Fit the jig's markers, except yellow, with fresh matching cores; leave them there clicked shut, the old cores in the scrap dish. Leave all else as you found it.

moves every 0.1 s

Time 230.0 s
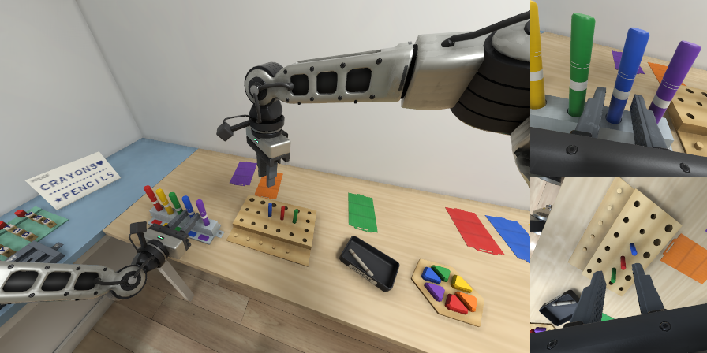C541 R498571333500600500451500587032e560506296 L441608337530514594595500469031e378550265 E505540

L504500512
hold
hold
hold
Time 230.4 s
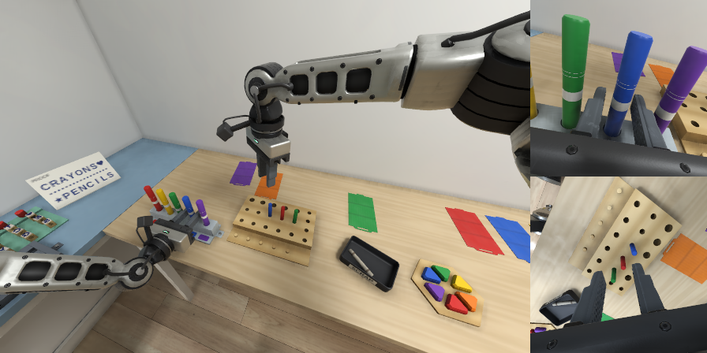C541 R498571333500600500451500587032e560506296 L442608340530514594595500469031e379550267 E505540

L500500500500500500469
hold
hold
hold
L500496500
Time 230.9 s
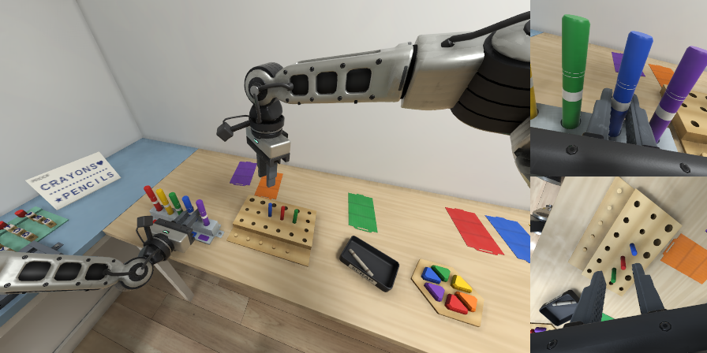C541 R498571333500600500451500587032e560506297 L442608340530514594595500469017e379550267 E505540

L500489500
L500479500
L500475499
L498473494
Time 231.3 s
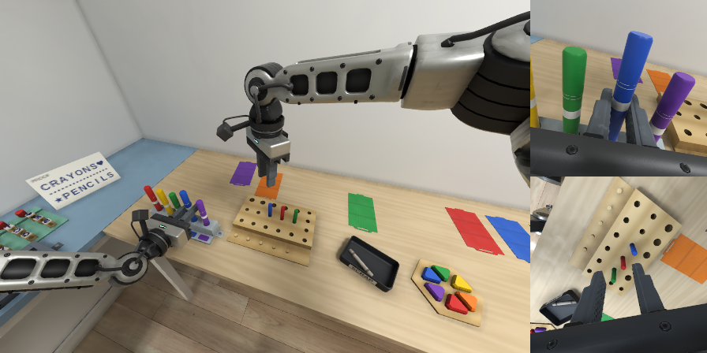C541 R498571333500600500451500587032e560506296 L442601340530514594595500469017e377546264 E505540

L494475483
L492482469500501500500
L494492458500502500500
L509498461501506500500
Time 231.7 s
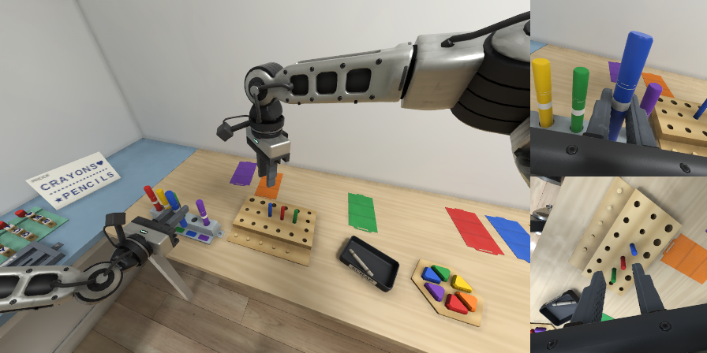C541 R498571333500600500451500587032e560506297 L440593328531515594595500468017e372540253 E505540

L533500475501511500500
L550501490500515500500
L556501501500516500500e513514532
L555501507500515500500e517514537
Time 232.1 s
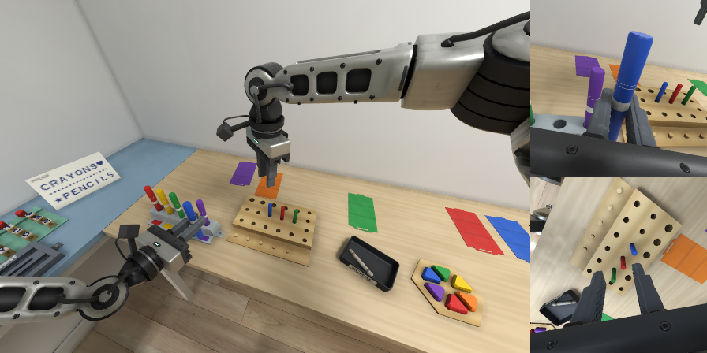C541 R498571333500600500451500587032e560506297 L458594321549514586587500450017e374544259 E505540

L554501511500514500500e520514537
L553501512499514500500e522512535
L552501513499514500500e525509535
L551500516500513500500
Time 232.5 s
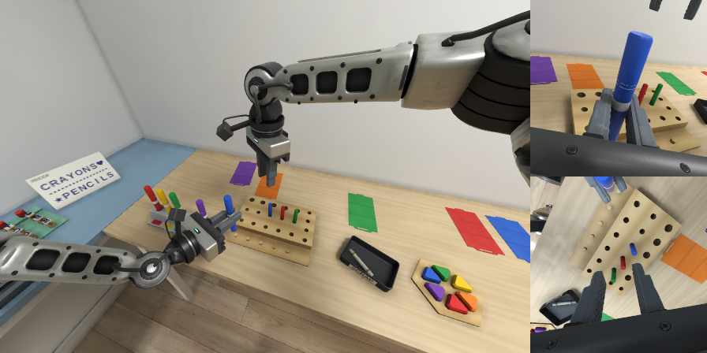C541 R498571333500600500451500587032e560506296 L481594327566514574574500433017e384549275 E505540

L550500519500512500500
L544500519500510500500
L535500517500508500500
L523500512500506500500
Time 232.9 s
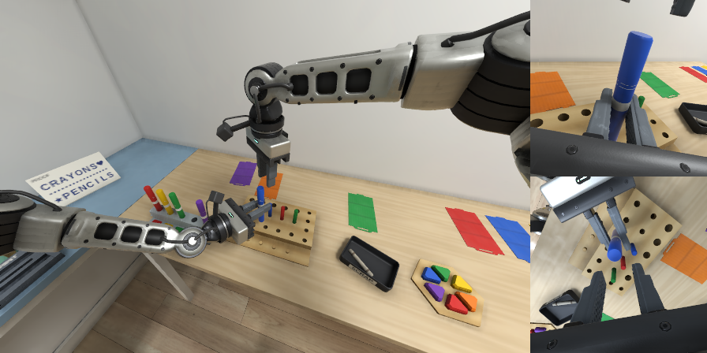C541 R498571333500600500451500587032e560506296 L500594335577514563563500423017e396553287 E505540

L510500505
hold
hold
hold
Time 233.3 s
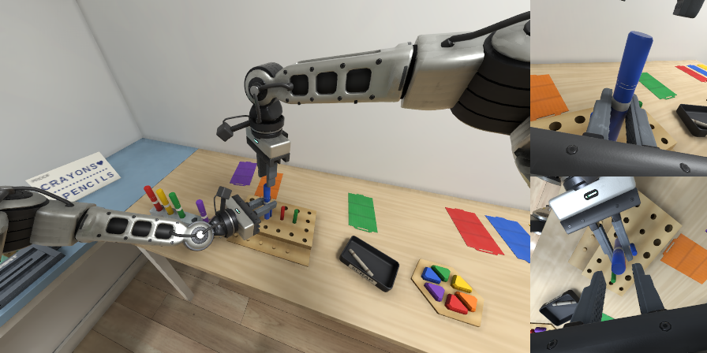C541 R498571333500600500451500587032e560506297 L503594336578514561561500421017e398553289 E505540

R500506500500505500500
R500514500500509500500
R500523500500512500500
R501527500500514500500
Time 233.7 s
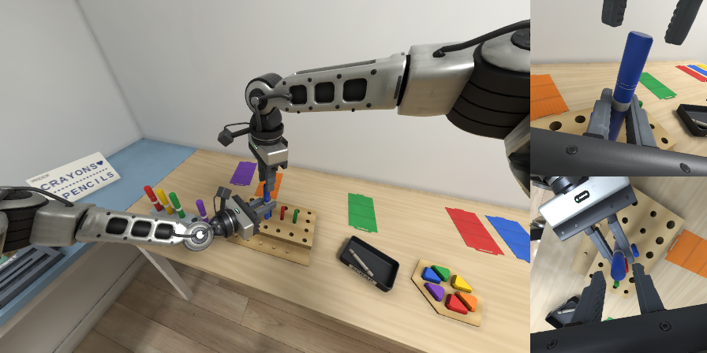C541 R498577333500600500462500592032e560508297 L503594336578514561561500421017e398553289 E505540

R500526500500513500500
R500520500500510500500
R500511500
hold
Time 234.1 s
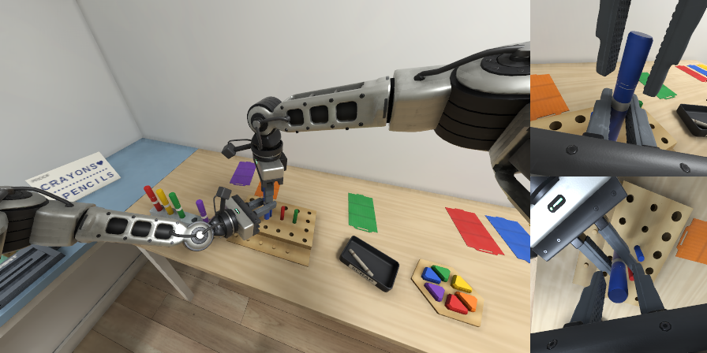C541 R499585333500600499476501597032e559512298 L503594336578514561561500421017e398553289 E505540

hold
R500500500500500500468
hold
hold
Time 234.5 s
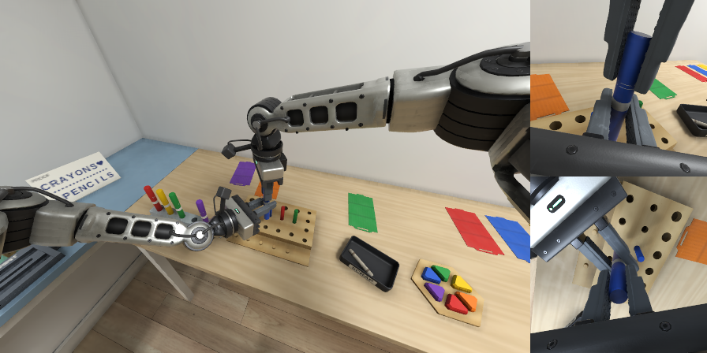C541 R499585333500600500476500597018e559512298 L503594336578514561561500421017e398553289 E505540

hold
R500499500
R500493500
R500486500
R499478500
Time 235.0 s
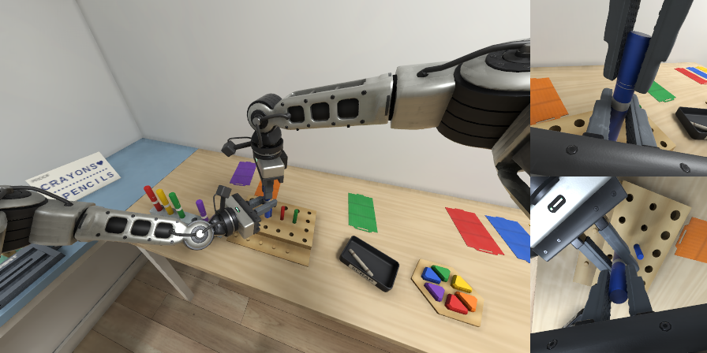C541 R499583333501600500476500597018e559511298 L503592336578512561561500421017e398552289 E505540

R499472500
R500475500
R500483500
R500491500
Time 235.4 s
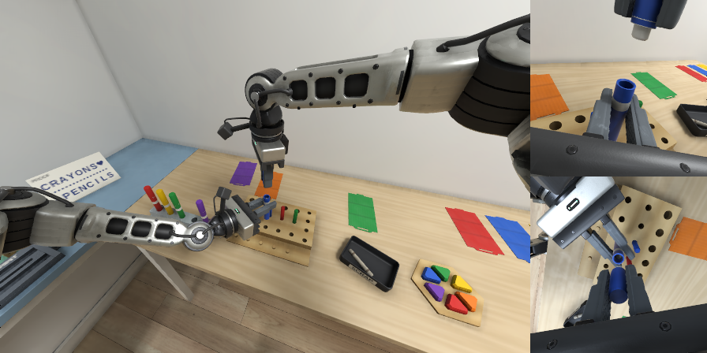C541 R498573333500600500476500597018e559506297 L503594336578514561561500421017e398553289 E505540

hold
hold
hold
L511501494496501499500e507498507
R502502500 L523502488492503498500
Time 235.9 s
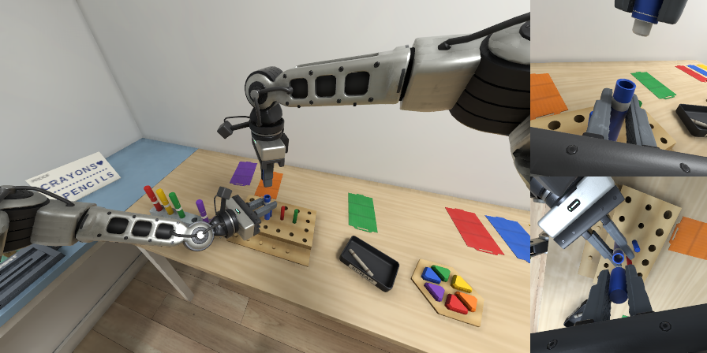C541 R498572333500600500476501597018e560506297 L505594335579515560561498421017e399552290 E505540

R511507502500499500500e508500499 L533503483488505497500
R522514503500498500500e517502499 L539504478485506496500
R532522504500496500500e526507498 L543505476484506495500
R539527505500495500500 L544505477485506496500
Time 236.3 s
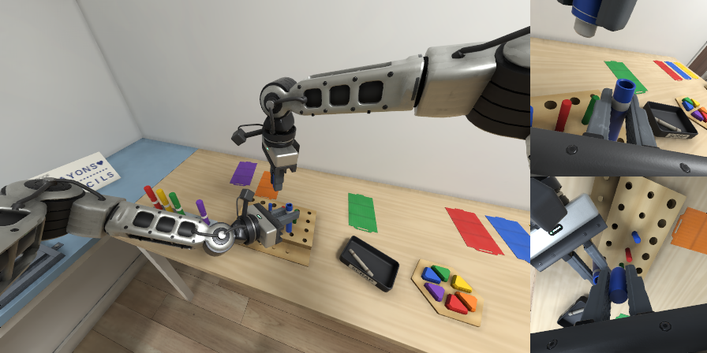C541 R507578334500600500472500596018e566508296 L521596327584521550553478418017e409554296 E505540

R542528506500495500500 L543504477485506496500
R543528506500495500500 L543503477484506495500
R542528506500495500500 L542503476484506495500
R542529506500495500500 L542503476485507496500
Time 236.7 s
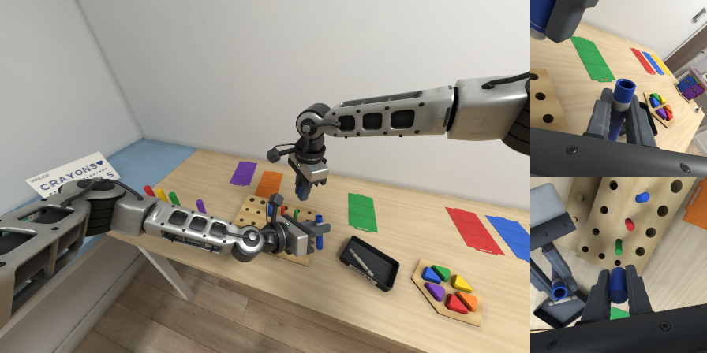C541 R525590337500600500465500594018e579514294 L540598317590525536544455422017e423558300 E505540

R542529505500494500500 L542503476485507496500
R542528506500494500500 L542503477484506495500e535510501
R541529506501495500500 L542503477484506495500e535512498
R537532505501495500500 L542502476485506496500
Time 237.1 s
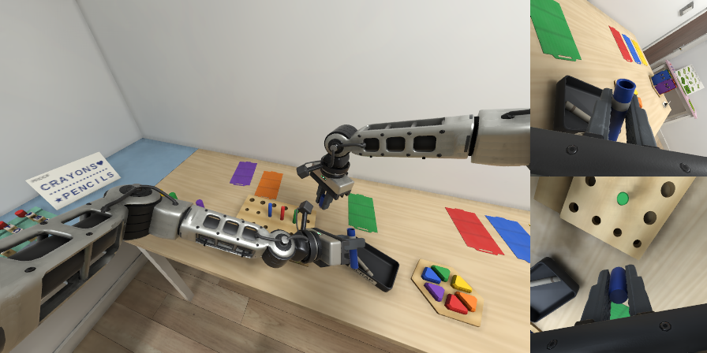C541 R543603339500600500457500590018e590521291 L558599306595525521533435431017e438563301 E505540

R525539503500495499500 L542502476485506496500
R512543502500495499500 L541502477485506496500
R503534501e494515505 L534502481487505496500
R500520500 L526501485490504497500
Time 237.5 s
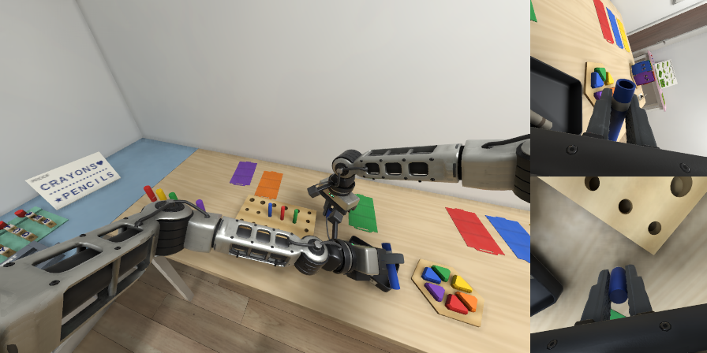C541 R550620340500600500452500588018e590530291 L576600297597522508523420445017e452569296 E505540

R500510500 L514500492495502498500
R500508500 L504500498
hold
R500501500500499500500
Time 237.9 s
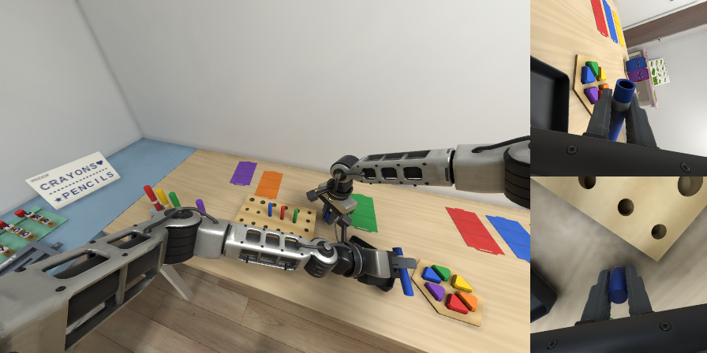C541 R551623340500600500452500588018e589531292 L579600295598521505520417448017e456571295 E505540

hold
hold
R500501500500500500514
hold
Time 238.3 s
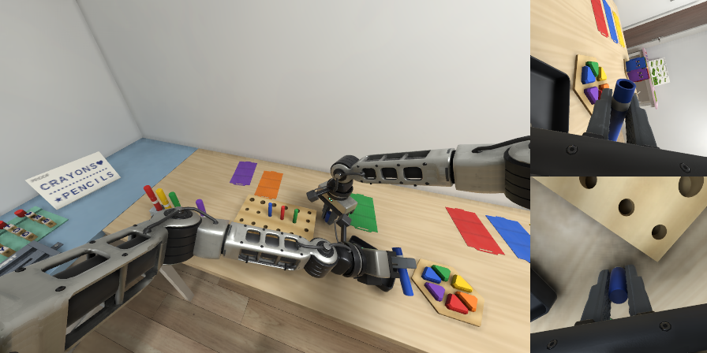C541 R550623340500600500451500587023e589531292 L579600295598521505520417448017e456571295 E505540

hold
L500500500
R500499500 L500500500496499500500
R500493500 L500500500477495499500
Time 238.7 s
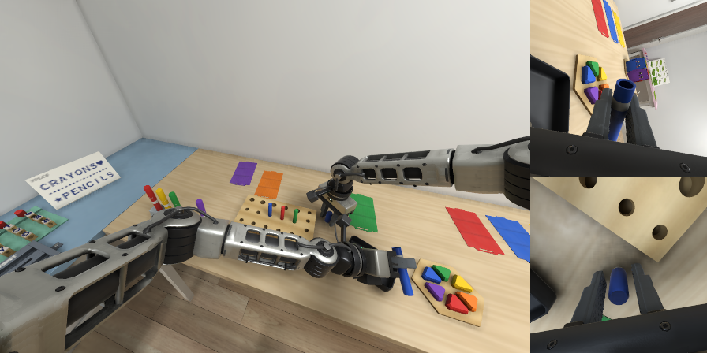C541 R551623340500600500451500587032e589531292 L579600295598521505521416450017e456571295 E505540

R500485500 L500500500458491498500
R500477500 L500500500449489498500
R498473500 L500500500447489498500
R487470500 L500500500447489497500
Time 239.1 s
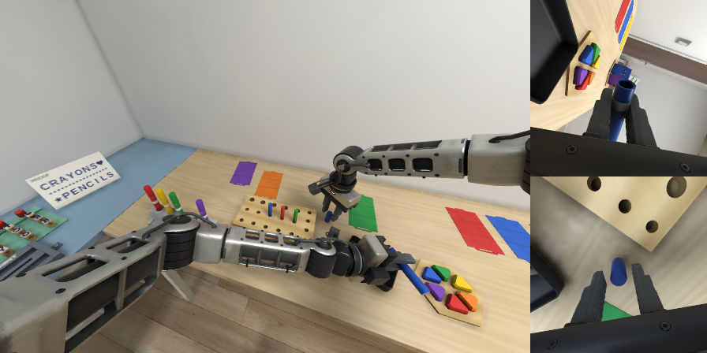C541 R550614340500600501451500587032e591527290 L579600295598521505520404520017e455574293 E505540

R475470501 L500500500447489497500
R462475502 L500500500447489498500
R455481503 L500500500451490498500
R452485503 L500500499470493499500
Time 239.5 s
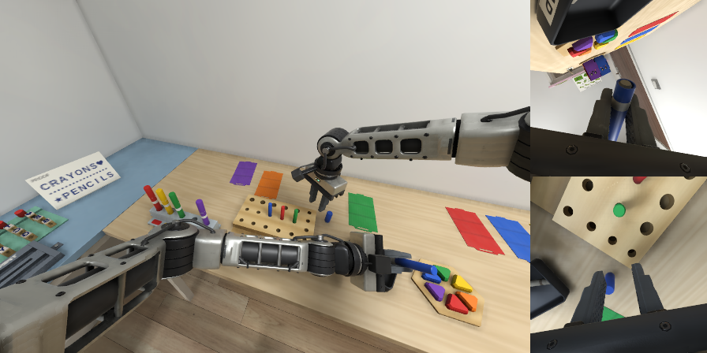C541 R535603341500600500451500587032e583522294 L579600295598521505508446584017e454577290 E505540

R452485502e464493513 L500500500490497499500
R452485502 L500500500499500500500
R452486503
R452489502
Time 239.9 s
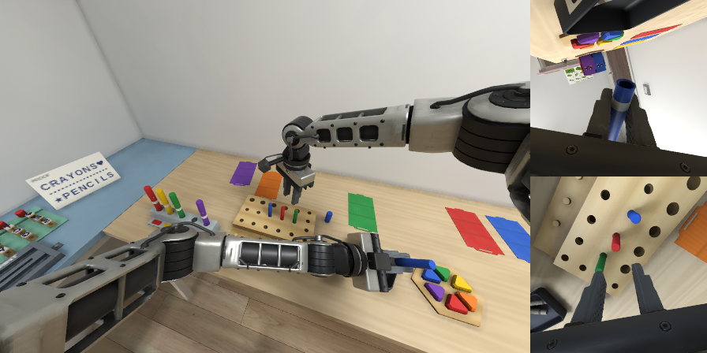C541 R515597342501600500451500587032e568520299 L579600295598521505505454589017e454578290 E505540

R455494502 L500499500500500500500
R471508501 L500499500
R488520501
R499517501
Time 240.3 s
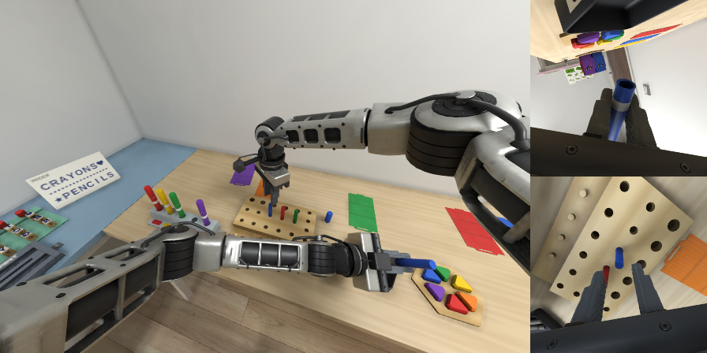C541 R501600342501600500451500587032e556523300 L579600295598521505505454589017e454578290 E505540

hold
R501501500
hold
hold
R500500500
